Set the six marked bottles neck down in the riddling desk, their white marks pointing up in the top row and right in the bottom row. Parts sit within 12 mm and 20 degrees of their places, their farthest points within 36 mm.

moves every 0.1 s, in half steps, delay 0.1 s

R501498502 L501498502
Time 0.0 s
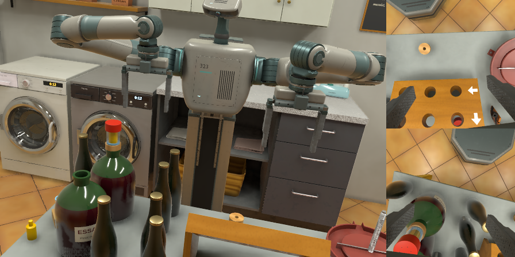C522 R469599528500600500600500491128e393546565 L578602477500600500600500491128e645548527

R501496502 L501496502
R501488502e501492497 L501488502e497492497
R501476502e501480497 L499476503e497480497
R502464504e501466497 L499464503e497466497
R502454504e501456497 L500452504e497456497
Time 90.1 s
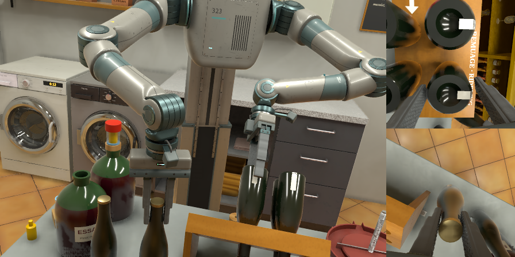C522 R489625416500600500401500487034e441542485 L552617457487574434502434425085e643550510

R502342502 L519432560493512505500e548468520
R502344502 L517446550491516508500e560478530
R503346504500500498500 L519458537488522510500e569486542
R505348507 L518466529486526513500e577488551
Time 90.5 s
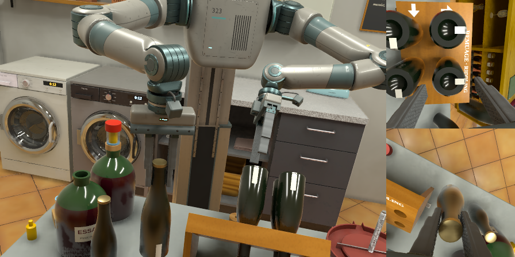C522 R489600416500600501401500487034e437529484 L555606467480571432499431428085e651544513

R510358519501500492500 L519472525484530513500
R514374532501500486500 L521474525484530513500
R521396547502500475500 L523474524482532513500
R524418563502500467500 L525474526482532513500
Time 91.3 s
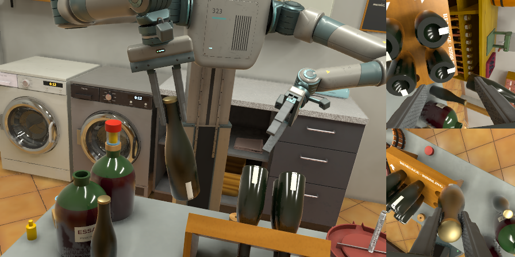C522 R496570431528596504405528487034e422519490 L562597474447552434487417445085e677541536

R541462588507500450500 L532468529480532512500
R542464586509500450500 L532468529480532512500
R544466583509500448500 L534466530480530512500
R544468581508500446500e443546555 L532464531480530512500
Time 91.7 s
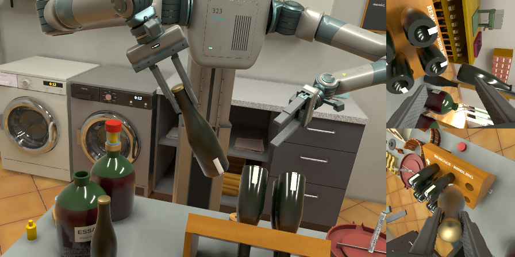C522 R503566445553585508416553488034e410526499 L568592478432541439484411458085e687539551

R545472581508500446500e447550557 L532464531482530512500
R545474579508500444500e453552555 L532464533482532512500
R547478579508500444500e459554554 L534462532482532513500
R549482576508500444500 L534462532480530514500
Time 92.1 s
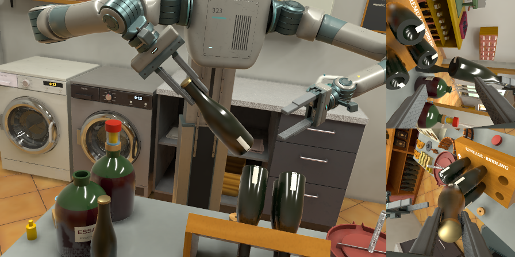C522 R510564458574566511435575491034e400533509 L573586483419529449484406471085e693539563

R552486574508500444500 L534460532480530514500
R552490574508500444500 L535458534482530513500
R556494573509500441500 L534456532483530515500
R556500571509500439500 L532456533483530515500
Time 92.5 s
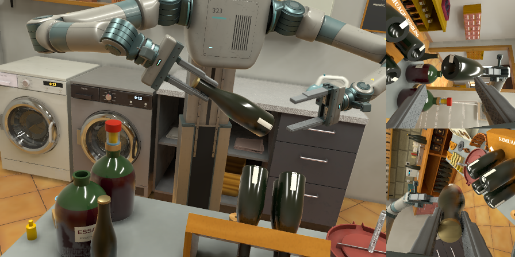C522 R519563471590543513458591494034e395542517 L579579488409518461487402484085e696541573

R557504569509500441500 L530456531483530517500
R557508565508500444500 L530456531484530515500
R549510558507500450500 L527462527486526515500
R542508549506498456500 L522468522490522512500
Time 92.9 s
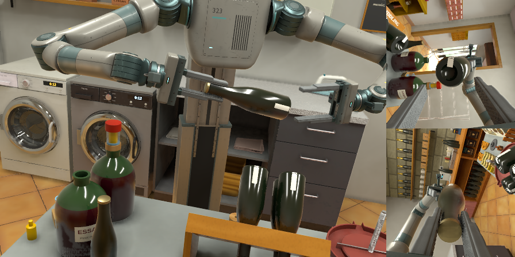C522 R528566482598515513485599498034e395556525 L585572493403506477495400495085e696542576

R531502537506498464500 L513476518492514510500
R521496525505500473500 L506482511495510507500
R511492516 L501490508
hold
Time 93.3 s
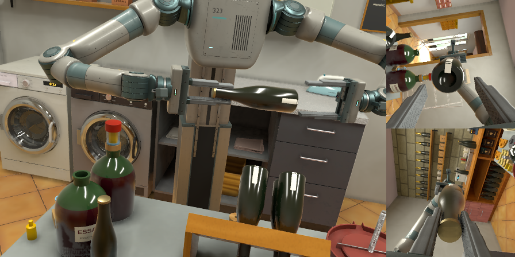C522 R533568487599503513497600500034e398567529 L588569495401500485500400500085e696543576

R503486508501498484500
R503486506
hold
hold
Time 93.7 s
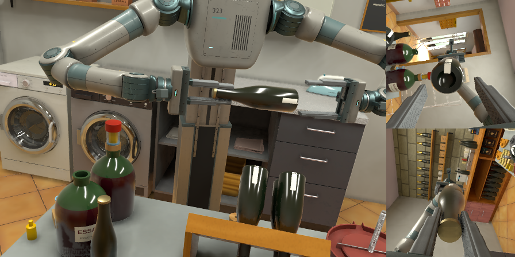C522 R534568487599502514498600500034e398568529 L588568495401500486500400500085e696543575

L498500502
L496502501498502502500
L487504496
L475506495499502504500
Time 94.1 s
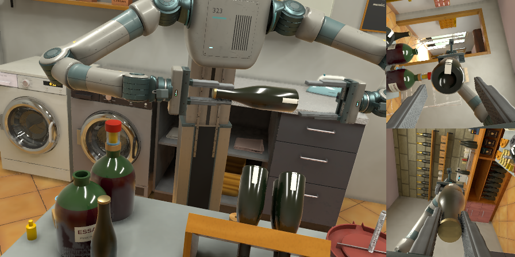C522 R534569487599502514498600500034e398568529 L587569495401499486501400500085e696543575

L456504492499502504500
L439504491499502504500
L423500490
L413496492
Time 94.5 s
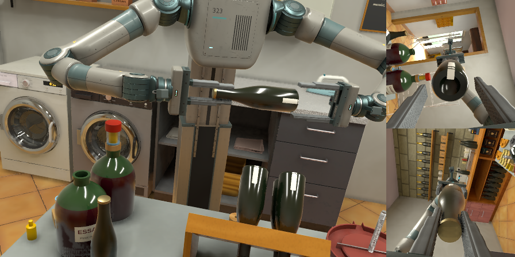C522 R534569487599502514498600500034e398568529 L580570493401496488504400501085e693547570

L409494492
L413492494500500500500
L426494495
L440496497
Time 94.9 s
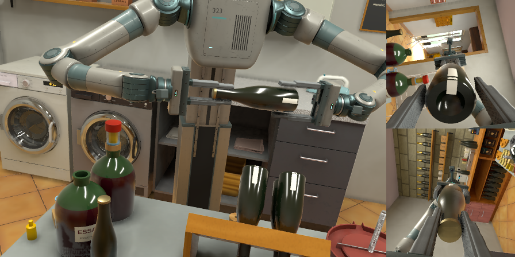C522 R534569487599502514498600500034e398568529 L565570491401496488504400501085e688552562

L459496499
L476496500
hold
hold
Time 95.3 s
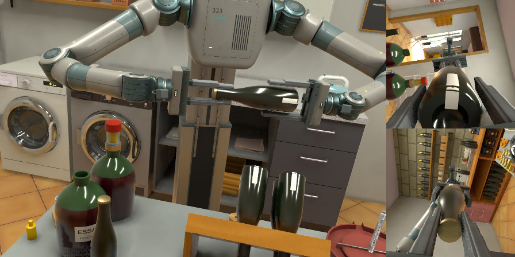C522 R533569487599502514498600500034e398568529 L558569490401496488504400501085e685555557

hold
L501498504500500500460
L501498504500500500460
L499498504500500500460
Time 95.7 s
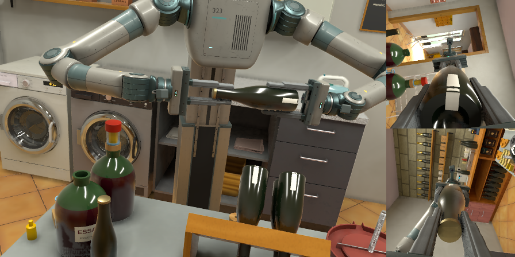C522 R534569487599502514498600500034e398568529 L558569490401496488504400501069e685555556

L499498504500500500490
L499498504500500500490
L499498504500500500490
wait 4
R503490506501500486531
hold
hold
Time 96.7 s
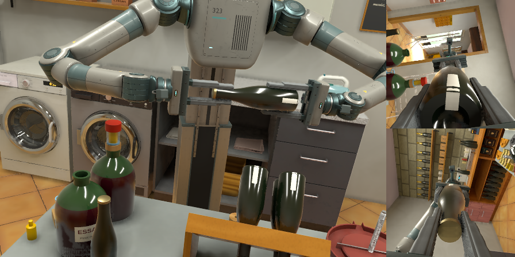C522 R533569487599502514498600500034e398568529 L558569490401496488504400501069e685555556

hold
R494500503501500494500
R484500501
R465502498
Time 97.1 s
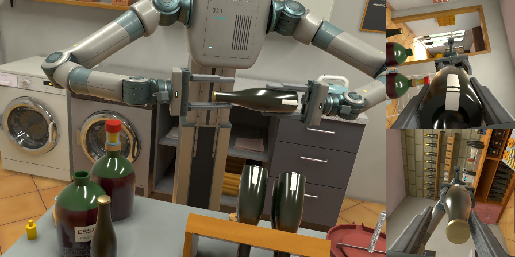C522 R534567487599496514504600501065e399572530 L558571490401498488502400500069e685554556

R444504494
R426508485501500504500 L496492503498498500500
R413512471502498510500 L492496499497496496500
R412522453502498520500 L485504497494494491500
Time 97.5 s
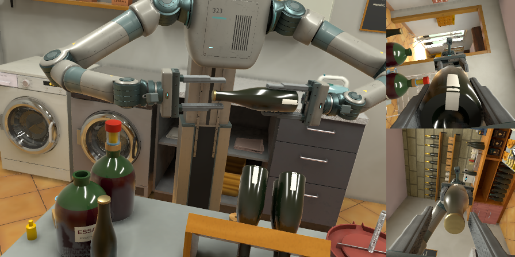C522 R524569485599497514503600501065e394568535 L558571490401499487501400501069e685554556

R419532438503498528500 L478512492493490485500
R433542425503500536500 L473522489491488475500
R442550419504500542500 L468526483488484470500
R449554420503502548500 L467530484485484464500
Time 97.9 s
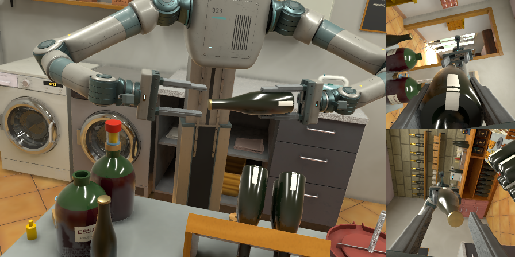C522 R512573476598510515490599503065e392562533 L555574488402509482491400503069e685550553

R449556424501502551500 L465530484485484464500
R450556430501502551500 L465530484485484462500
R448558436499502551500 L465528484485486462500
R446558441497502551500 L466528482483486461500
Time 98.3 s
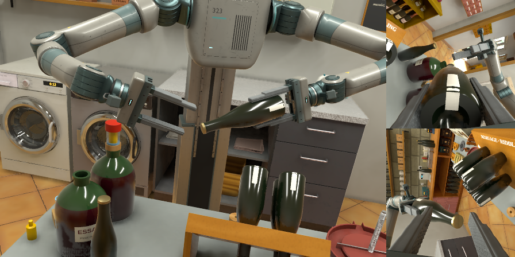C522 R503583462592536515463593504065e394555524 L549581484409530470466406508069e682533540

R443558447495502552500 L468528481483488461500
R443556454493502550500 L470528481484488460500e388390401
R441556458491500550500 L472528483484488460500e377402409
R440552462491500550500 L472526483484488458500e371420418
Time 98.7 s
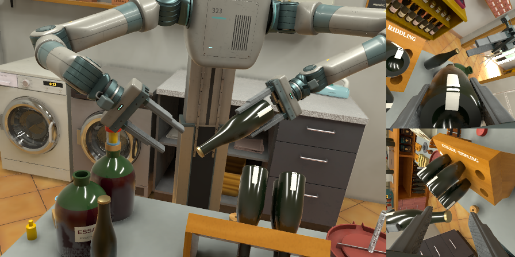C522 R494594452577562513437578503065e398549517 L543589481423549459442419511069e665509520

R439550465491498550500 L472524483484490458500e371442430
R437548467489498551500 L472524481486490458500e379464441
R435546469489496549500 L472524481486490460500e381484449
R432542472489496549500 L474522480486488460500e388500456
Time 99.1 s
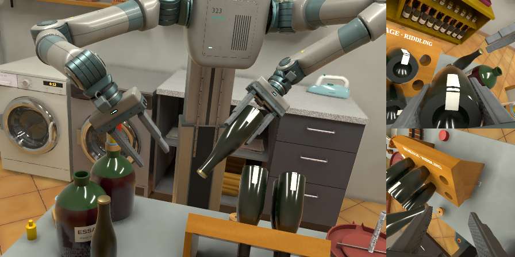C522 R483603445556582510418557499065e401544512 L538596477443565450421439512069e641496507

R428538473489494549500 L472522483486488460500e389514460
R426534473489492549500 L474522482488488459500e390524465
R424530471489492549500 L472522483489488461500e387520470
R428530475488492545500 L474522480491490465500e388512478
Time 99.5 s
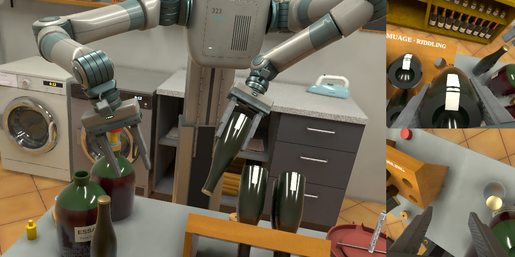C522 R470611439531595506405531493065e404541508 L534602474466574442407464508069e619496499

R435534477489492541500 L478520482493492473500e400506488
R448538483492492532500 L483512483494494481500e426504493
R461540489494494523500 L490506488494496489500e453506497
R478532492497496515500 L497500492
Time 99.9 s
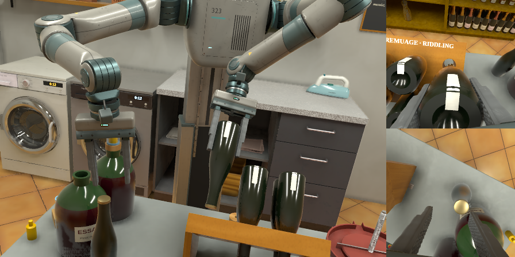C522 R458618435507600501401507488065e406540505 L530608470484577439402483503069e600497496

R492526499 L500496498496498499500
R498516502
hold
hold
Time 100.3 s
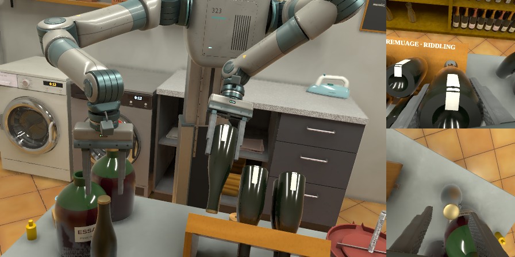C522 R456623433500600500401500486065e408542504 L529609468488577438401486502069e597499495

hold
hold
L503488506
hold
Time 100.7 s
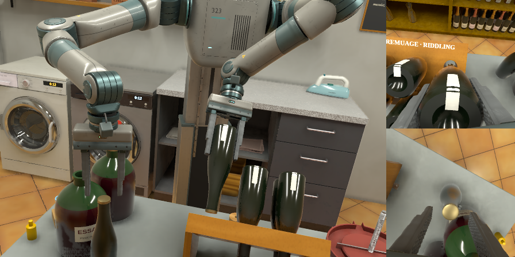C522 R455624433500600500401500486065e408542504 L529609468488577437401486502069e597499495

hold
hold
R503494504
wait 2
R503500506 L503490504
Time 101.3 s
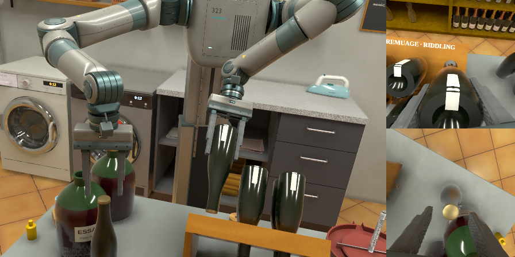C522 R455623433500600500401500486065e408542504 L529609468488577438401486502069e597499495

R503506506 L502492502
R503518506 L501498496e512514498
R501526504 L500506490e515530495
R501534504 L499518482496500503500e523550494
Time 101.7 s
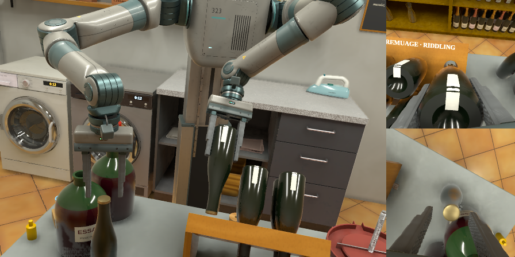C522 R456625433500600500401500486065e408543504 L529610467488577438401486502069e597499495

R503536504 L497526474494500503500e523560494
R503538506 L494536469e523578494
R503536504 L493540463494500501500e520578496
R503530504 L493542463e511570496
